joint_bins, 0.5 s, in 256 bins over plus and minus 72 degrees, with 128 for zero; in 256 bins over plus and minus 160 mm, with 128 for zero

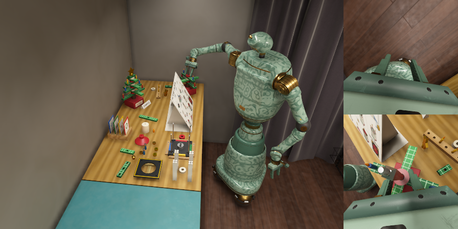R joints 100 121 -109 84 -76 76 -103, 224 -653 969, 49 29 -82, 52 -86 1, 42. L joints -20 27 -39 64 6 -44 -28, 24 339 496, -5 19 -98, 100 2 -4, 54. Torso joints 356. Base. Camera 1343 1127 1954, -39 -73 -56, -88 47 0

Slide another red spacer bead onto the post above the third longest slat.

128 129 129 129 128 128 128 124 128 128 128 128 128 128 128 125 128 128 128 128
